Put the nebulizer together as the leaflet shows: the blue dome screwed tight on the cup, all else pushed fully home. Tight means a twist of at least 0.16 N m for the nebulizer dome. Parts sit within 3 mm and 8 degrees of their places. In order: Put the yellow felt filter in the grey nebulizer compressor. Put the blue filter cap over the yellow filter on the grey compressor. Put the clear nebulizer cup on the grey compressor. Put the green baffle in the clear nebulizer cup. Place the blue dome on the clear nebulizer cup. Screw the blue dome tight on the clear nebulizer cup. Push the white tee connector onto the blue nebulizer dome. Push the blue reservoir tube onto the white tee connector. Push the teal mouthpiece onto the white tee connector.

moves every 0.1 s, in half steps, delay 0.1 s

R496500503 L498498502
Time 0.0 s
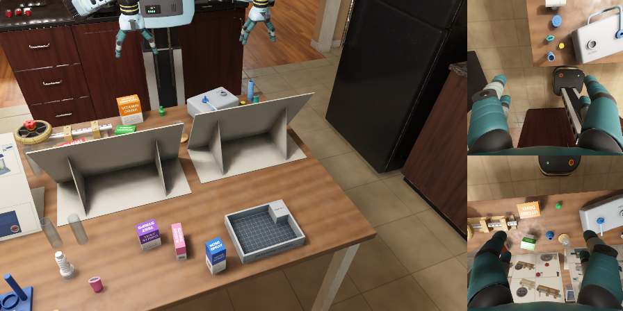C542 R415640544500600500596500529112t519434631i519566631m481566631r481434631e358616584 L529648599500600500404500471112t519566631i519434631m481434631r481566631e540625668

R500504488
R501514465e519480502
R502522451e524474505
R502528451e524478505
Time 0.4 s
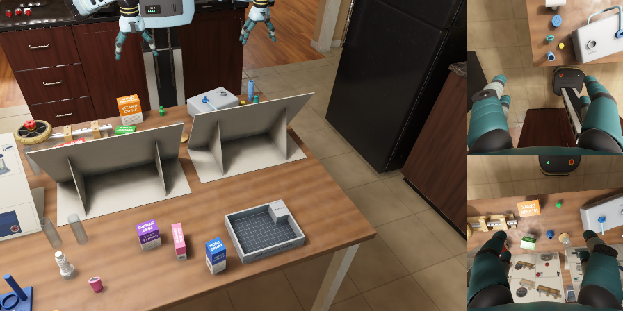C542 R416641540500600501596500529112t519434631i519566631m481566631r481434631e360614585 L529648599500600500404500471112t519566631i519434631m481434631r481566631e540625668

R501524465
R498514482
hold
L496498503
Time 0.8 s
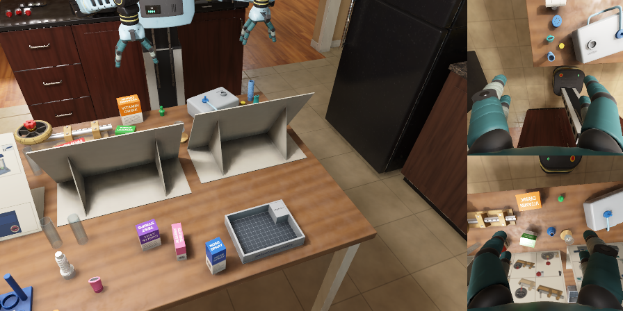C542 R416644535500600500596500529112t519434631i519566631m481566631r481434631e362613585 L529648599500600500404500471112t519566631i519434631m481434631r481566631e540625668

hold
hold
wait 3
R495498505
hold
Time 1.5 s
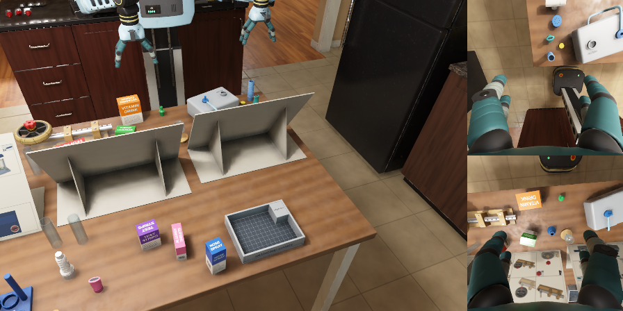C542 R416644535500600500596500529112t519434631i519566631m481566631r481434631e362613585 L529648599500600500404500471112t519566631i519434631m481434631r481566631e540625668

hold
hold
hold
B503503501
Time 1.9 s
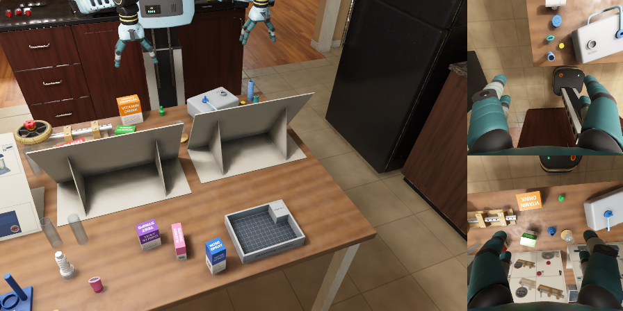C542 R416644535500600500596500529112t519434631i519566631m481566631r481434631e362613585 L529648599500600500404500471112t519566631i519434631m481434631r481566631e540625668

B510510504
B519520508
B528530512
L512506498 B535539515
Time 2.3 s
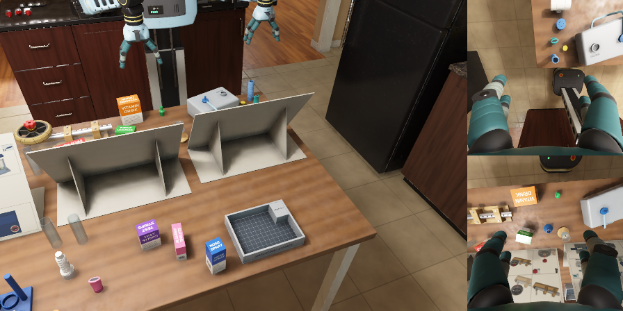C542 R427644531500600500595500531112t519434631i519566631m481566631r481434631e373613579 L539647597501600500405501469112t519566631i519434631m481434631r481566631e549625665

R510500500 B540544518
B543547519
B543547519
B541545518
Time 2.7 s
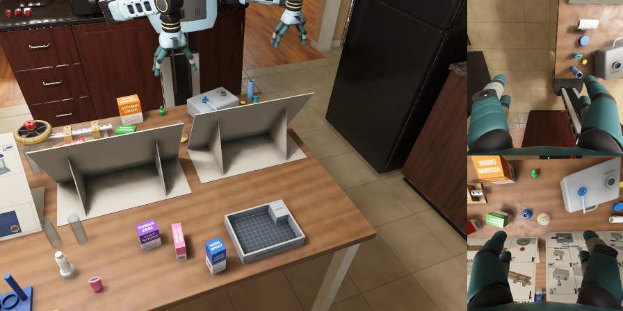C542 R460645521500600500593500536112t519434631i519566631m481566631r481434631e402613566 L569648592500600500407500464112t519566631i519434631m481434631r481566631e574625662

B536540516
B530533513
B522524510
B513514506
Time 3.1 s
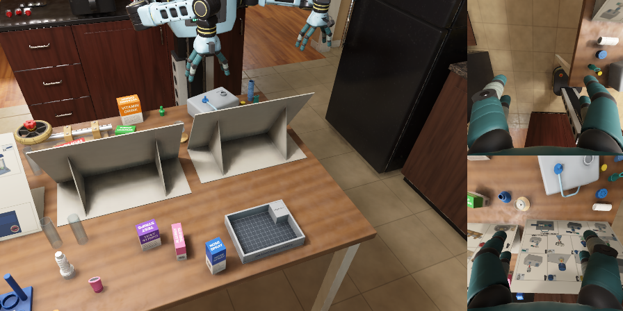C542 R485645515499600500592501540112t519434631i519566631m481566631r481434631e424613558 L590649590499600500408500460112t519566631i519434631m481434631r481566631e592625661

hold
hold
hold
hold
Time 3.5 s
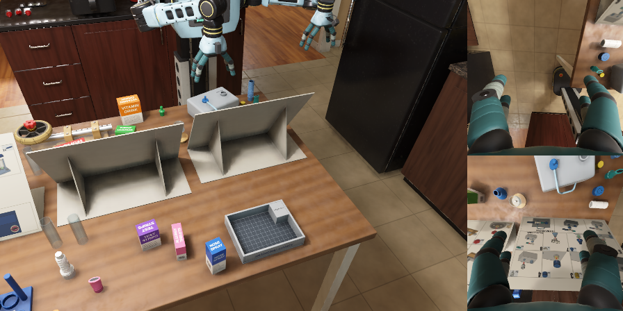C542 R485644515500600500592500540112t519434631i519566631m481566631r481434631e426613557 L590648591500600500408500460112t519566631i519434631m481434631r481566631e594625660

hold
hold
hold
hold
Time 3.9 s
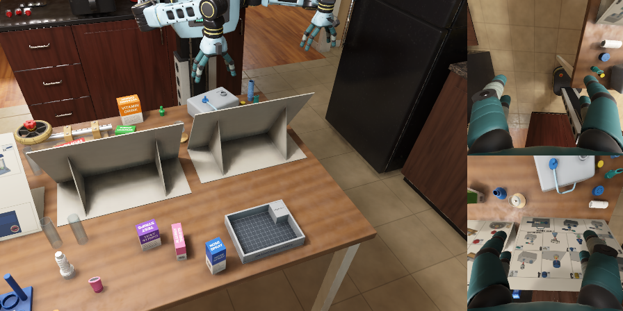C542 R486645514500600500592500540112t519434631i519566631m481566631r481434631e426613557 L591648590500600500408500460112t519566631i519434631m481434631r481566631e594625660

hold
hold
hold
hold
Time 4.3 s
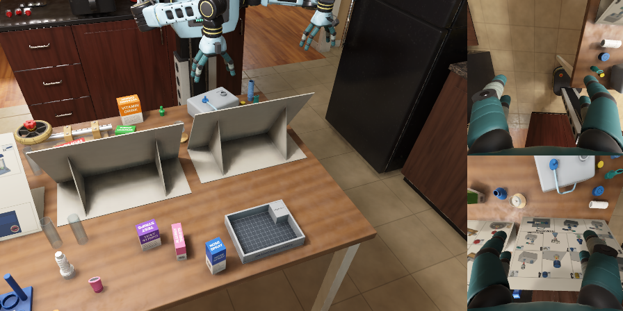C542 R486644514500600500592500540112t519434631i519566631m481566631r481434631e426613557 L591648590500600500408500460112t519566631i519434631m481434631r481566631e594625660

L481506498500490500500t500489500i500511500m500511500r500489500
L460514496500478500500t500488500i500512500m500512500r500488500e502494498
L439524492500466500500t500489500i500511500m500511500r500489500e501488496
L426530489500456500500t500489500i500511500m500511500r500489500e501490494
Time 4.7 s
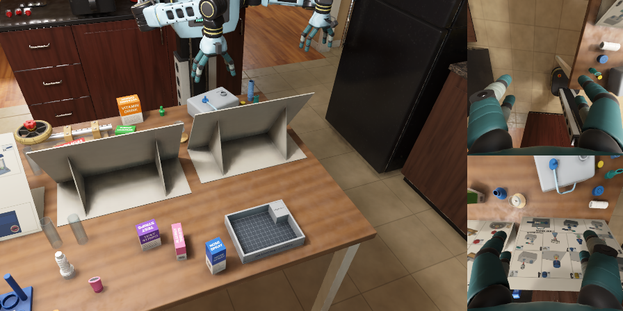C542 R486644514500600500592500540112t519434631i519566631m481566631r481434631e426613557 L587650590500600500412500452094t519555631i519445631m481445631r481555631e594625660

L418536488500452500500t500489500i500511500m500511500r500489500e499498486
L414538487500450500500t500489500i500511500m500511500r500489500e496506478
L414538487500448500500t500489500i500511500m500511500r500489500
L414538487500448502500t500489500i500511500m500511500r500489500
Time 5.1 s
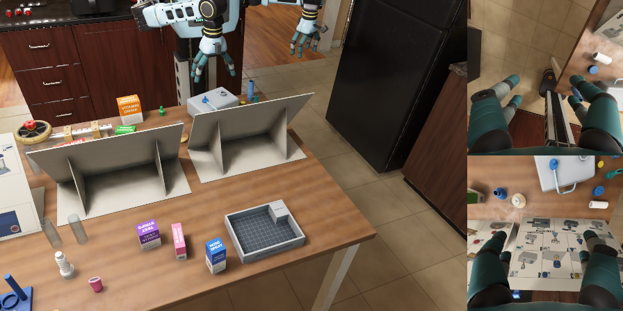C542 R486644514500600500592500540112t519434631i519566631m481566631r481434631e426613557 L574656587501600500429501430068t519541631i519457631m481457631r481543631e593625658

L414538487500448502500t500500499i500501500m500501500r500499500
L414540487498448502500t500494499i500511499m500511499r500489499
L414540487498448500500t500497500i500504500m500504500r500496500
L416540489500448500500i500505500m500505500r500495500
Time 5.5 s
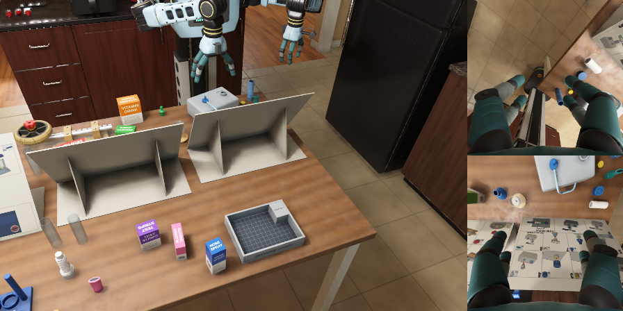C542 R486644514500600500592500540112t519434631i519566631m481566631r481434631e426613557 L560663585500600500452500412053t519534631i519466631m481466631r481534631e592627652

L416540487500450500500t500493500i500509499m500509499r500491499
L416540489500450502500t500499500i500501500m500501500r500499500
L416542487498448502500t500501500
L416542487498448500500
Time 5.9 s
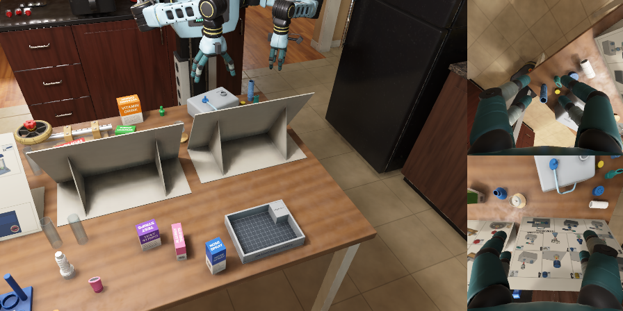C542 R486644514500600500592500540112t519434631i519566631m481566631r481434631e426613557 L547670582500600500479500402047t519532631i519469631m481469631r481531631e589630645

L416542489500448500500
L418544488500448500500
L418544488500448500500
L420546488500450500500
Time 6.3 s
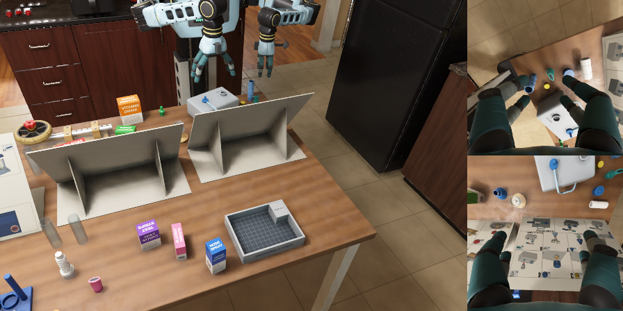C542 R486644514500600500592500540112t519434631i519566631m481566631r481434631e426613557 L534677580501600500508500400049t519533631i519467631m481467631r481533631e584634636

L420546488498450500500
L420548490498450500500e460524453
L422550489498448500500e458524455
L427554490500450502500
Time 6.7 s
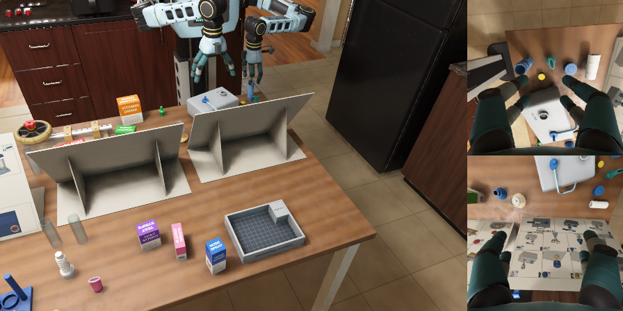C542 R486644514500600500592500540112t519434631i519566631m481566631r481434631e426613557 L521685578501600500535500407050t519533631i519467631m481467631r481533631e577638628

L441552492498456502500
L458546494498464500500
L475532499498476500500
hold
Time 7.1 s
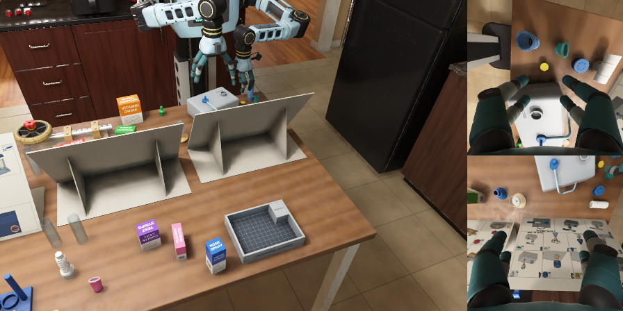C542 R486644514500600500592500540112t519434631i519566631m481566631r481434631e426613557 L513693576500600500555500417050t519533631i519467631m481467631r481533631e572642624

hold
hold
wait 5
L499498504
hold
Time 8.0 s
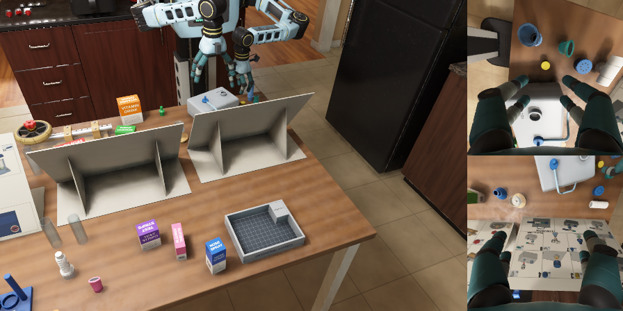C542 R486644514500600500592500540112t519434631i519566631m481566631r481434631e426613557 L512693577500600500557500418050t519533631i519467631m481467631r481533631e572643624

hold
L500498502
hold
L500500502t500495500i500505500m500505500r500495500
L500512502
L500524502t500495500i500505500m500505500r500495500
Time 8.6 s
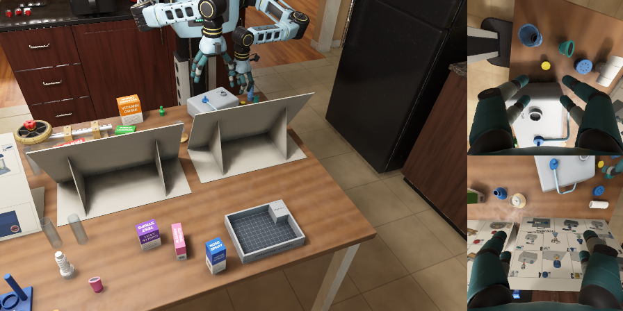C542 R486644514500600500592500540112t519434631i519566631m481566631r481434631e426613557 L512693577500600500557500418046t519531631i519469631m481469631r481531631e572643624

L500540502i500504499m500504499r500496499
L500552502t500491498i500514497m500514497r500486497
L500558502t500496499i500506499m500506499r500494499
L500562500t500500501i500499500m500499500r500501500
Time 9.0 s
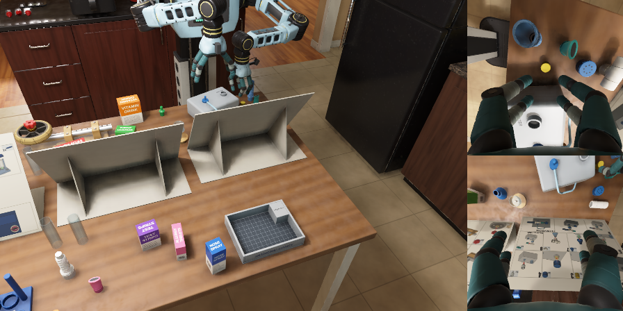C542 R486644514500600500592500540112t519434631i519566631m481566631r481434631e426613557 L513700577500600500557500418030t519524630i519478630m481478630r481522630e572646625

L500562500t500503501
L498562502i500495501m500495501
L500552502r500502501
L498540502
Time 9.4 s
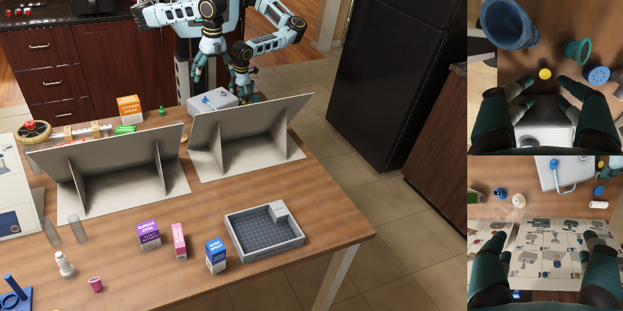C542 R486644514500600500592500540112t519434631i519566631m481566631r481434631e426613557 L513710576500600500557500418035t519526631i519475631m481475631r481525630e570650626

L500524502
hold
hold
hold
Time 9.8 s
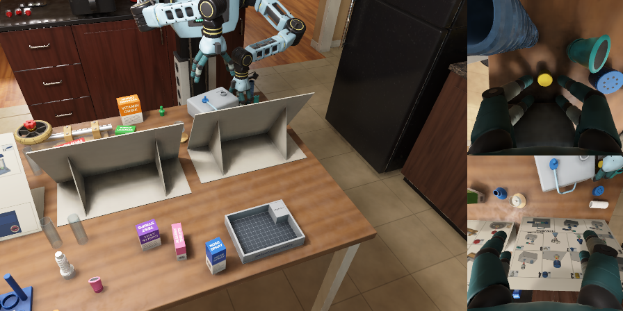C542 R486644514500600500592500540112t519434631i519566631m481566631r481434631e426613557 L513714576500600500557500418035t519526631i519474631m481474631r481526631e570651626

hold
Lt500488500i500512500m500512500r500488500
hold
Lt500494500i500506500m500506500r500494500
Lt500496499i500507498m500506498r500493498
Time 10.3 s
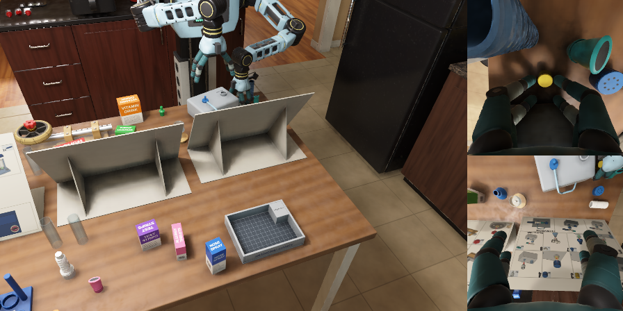C542 R486644514500600500592500540112t519434631i519566631m481566631r481434631e426613557 L513714576500600500557500418019t519517631i519482631m481483631r481517631e570651626

Lt500492497i500514495m500511496r500488495
Lt500487494i500520491m500518492r500482491
Li500519492r500486493
Lt500487495i500520492m500510496r500490496
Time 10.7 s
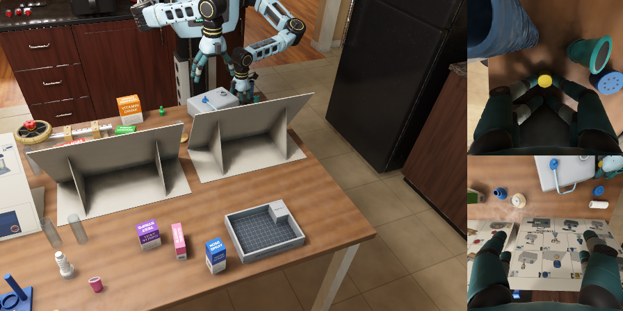C542 R486644514500600500592500540112t519434631i519566631m481566631r481434631e426613557 L513714576500600500557500418016t519516630i519483631m481493627r481506627e570651626

hold
hold
L498482502
L498464502
L500440500
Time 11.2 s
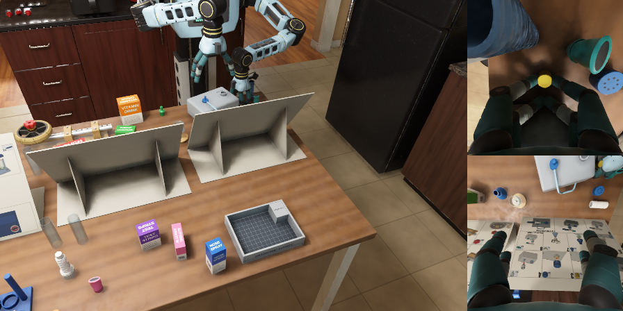C542 R486644514500600500592500540112t519434631i519566631m481566631r481434631e426613557 L513713576500600500557500418016t519516630i519483631m481494628r481505627e570650626

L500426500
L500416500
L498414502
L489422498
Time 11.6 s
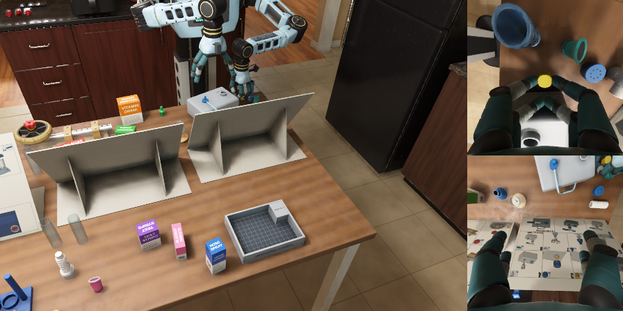C542 R486644514500600500592500540112t519434631i519566631m481566631r481434631e426613557 L513701576500600499557500418016t519515630i519483631m481494628r481505627e572645625

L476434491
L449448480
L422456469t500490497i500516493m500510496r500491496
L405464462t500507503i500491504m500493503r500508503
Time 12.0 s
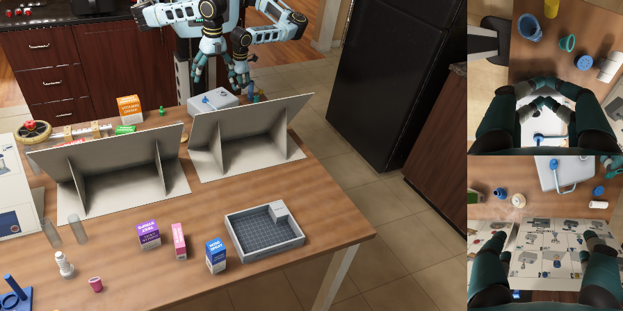C542 R486644514500600500592500540112t519434631i519566631m481566631r481434631e426613557 L508691574500600500557500418000t519507628i519495627m481494628r481505627e567642619

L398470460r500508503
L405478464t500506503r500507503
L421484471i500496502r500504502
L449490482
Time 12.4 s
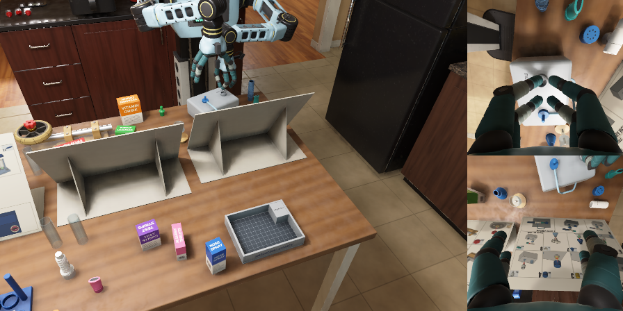C542 R485644514500600500592500540112t519434631i519566631m481566631r481434631e426613557 L492686568500600501557500418010t519514631i519487630m481488630r481512630e553640610

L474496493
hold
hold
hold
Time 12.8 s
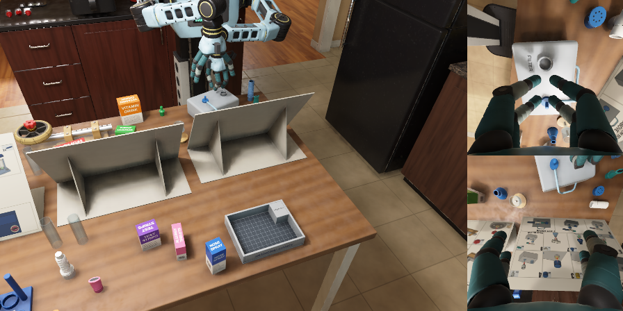C542 R486644514500600500592500540112t519434631i519566631m481566631r481434631e426613557 L488686566500600500557500418011t519514631i519486631m481487631r481513631e550639609

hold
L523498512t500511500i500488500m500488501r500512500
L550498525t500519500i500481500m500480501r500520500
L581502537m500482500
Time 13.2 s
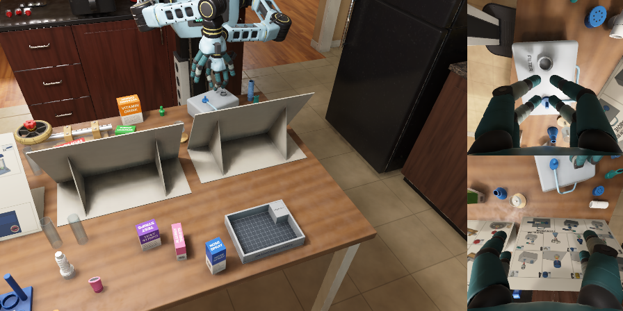C542 R485644514500600500592500540112t519434631i519566631m481566631r481434631e426613557 L489686566500600500557500418022t519519632i519481631m481482631r481518631e553639610

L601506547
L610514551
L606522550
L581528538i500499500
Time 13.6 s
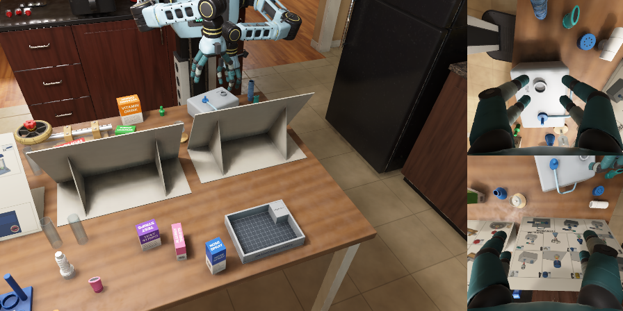C542 R486644514500600500592500540112t519434631i519566631m481566631r481434631e426613557 L504687573500600499557500418049t519533631i519468631m481468631r481533631e568641620

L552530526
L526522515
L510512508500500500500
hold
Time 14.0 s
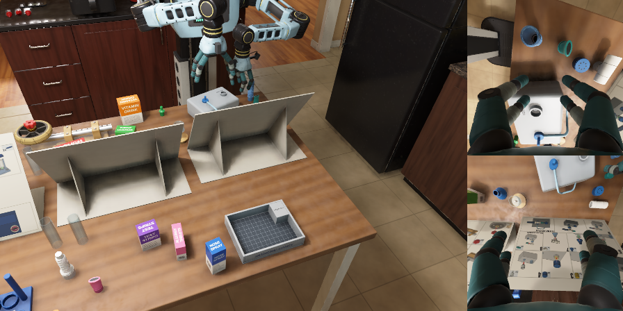C542 R486644514500600500592500540112t519434631i519566631m481566631r481434631e426613557 L513691577500600500557500418049t519533631i519467631m481467631r481533631e573642625

hold
hold
R471508508500496500500e469500496 L515482511502500498500
R442522514500494500500e431506494 L531462520505500495500
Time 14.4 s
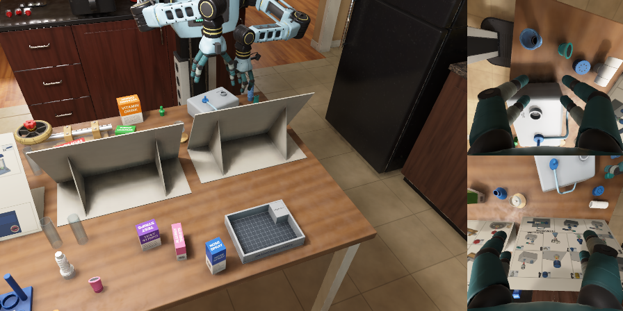C542 R485645514500600500592500540112t519434631i519566631m481566631r481434631e425613557 L514691577500600499557500418049t519533631i519467631m481467631r481533631e573642625

R404536522500490500500 L547440531506500491500
R381548526500488500500 L559424539508500488500e533448522
R369556529502486500500 L566416544508500488500e541422530
R367564529502484500500 L571412547510500488500e542408536
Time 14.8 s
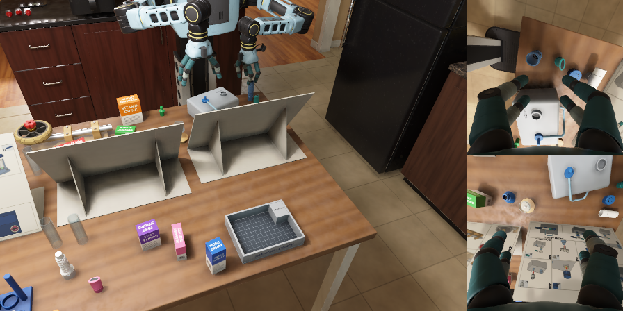C542 R469652518500600499589500546112t519434631i519566631m481566631r481434631e405616557 L522681583505600503557499418049t519533631i519467631m481467631r481533631e579635629

R371572528502484500500 L573412546510500488500
R379578527502484502500 L571414547512500487500e532404545
R406576521502488502500 L564422542510500488500e523410542
R436564515502490502500 L552434534508498490500e516420538
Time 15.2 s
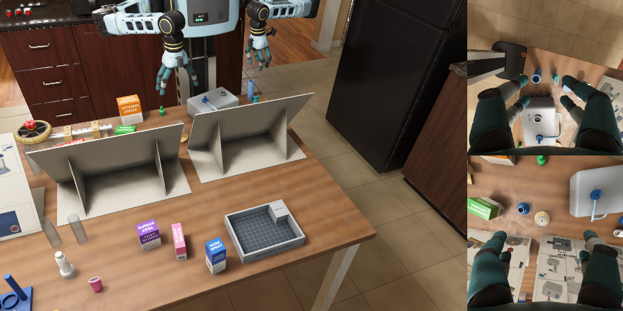C542 R450663521501600499585500553112t519434631i519566631m481566631r481434631e386622563 L534667590511599507556499417049t519533631i519467631m481467631r481533631e585620636

R467542509 L535456523
hold
hold
hold
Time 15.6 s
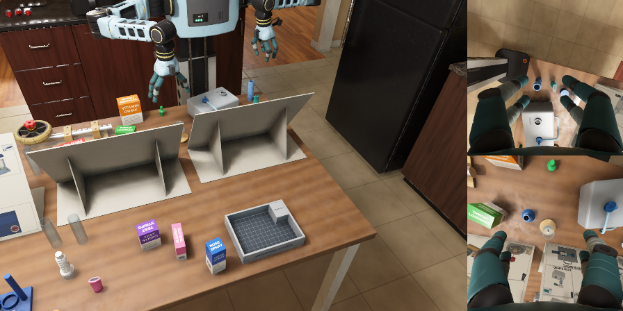C542 R445669522500600500583500555112t519434631i519566631m481566631r481434631e383624565 L538662592514599509557500418049t519533631i519467631m481467631r481533631e586614640

hold
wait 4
R503498504
hold
hold
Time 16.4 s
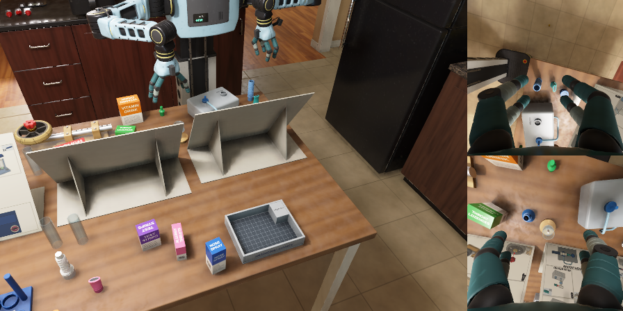C542 R445669522500600500583500555112t519434631i519566631m481566631r481434631e383624565 L538662592514599510557500418049t519533631i519467631m481467631r481533631e586614640

hold
L525504513502502498500t500506500i500494500m500494500r500506500
L552508524t500518500i500482500m500482500r500517500
L585516538502504498500t500529500i500471500m500471500r500529500
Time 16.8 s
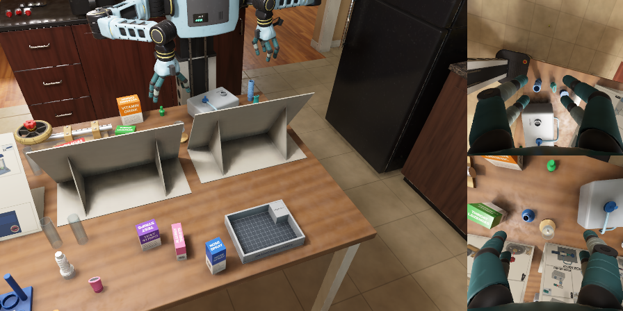C542 R445669522500600500583500555112t519434631i519566631m481566631r481434631e383624565 L541663594515598510557500418061t519540632i519462632m481462631r481538631e587615642

L606520548502504498500t500523500
R501498504 L619522555501506496500t500513499i500484499
L624522556501506496500t500504499
L623522554501506496500
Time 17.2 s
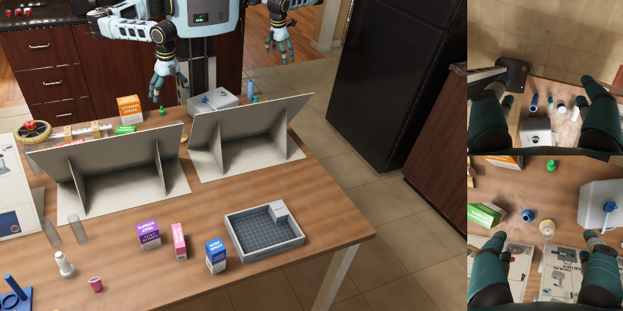C542 R446669522500600500583500555112t519434631i519566631m481566631r481434631e383624565 L559666601516598510554500416108t519562631i519438631m481438631r481562631e593618659

L623524554503504495500
L623526554503504495500
L623526554503504493500
L623526554501506494500
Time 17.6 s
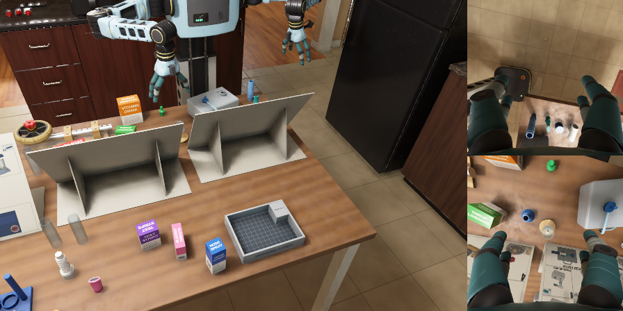C542 R446669522500600500583500555112t519434631i519566631m481566631r481434631e383624565 L579670609518598511552500415110t519563631i519437631m481438631r481563631e594622676

L623528554501506494500
L623528554501506496500
L621528555503506495500
L621530555503504493500
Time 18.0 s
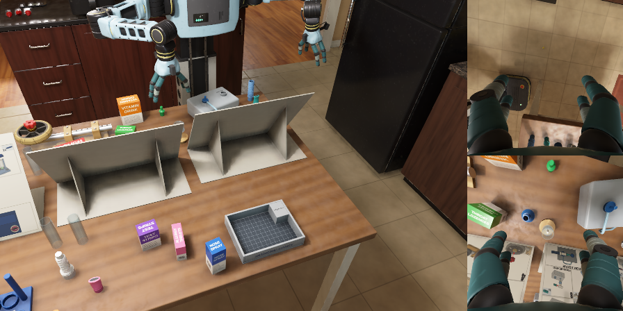C542 R446669522500600500583500555112t519434631i519566631m481566631r481434631e383624565 L599675618520597511549500413110t519563631i519437631m481438631r481563631e592624688

L621532555503504493500
L621534555503504493500
L621536553501506494500
L621540553501506494500
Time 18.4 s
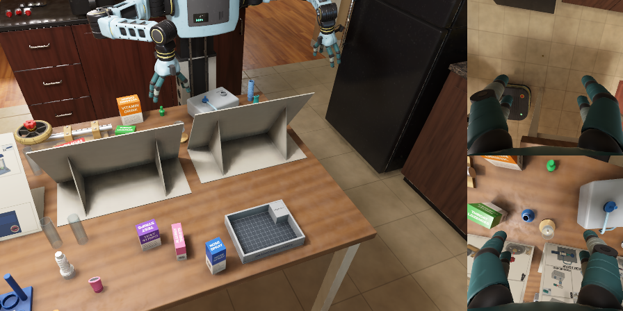C542 R446669522500600500583500555112t519434631i519566631m481566631r481434631e383624565 L619680626522597512547500412110t519563631i519437631m481438631r481563631e590624694

L614542550501506494500
L594542542
L567538529501504496500
L536526517
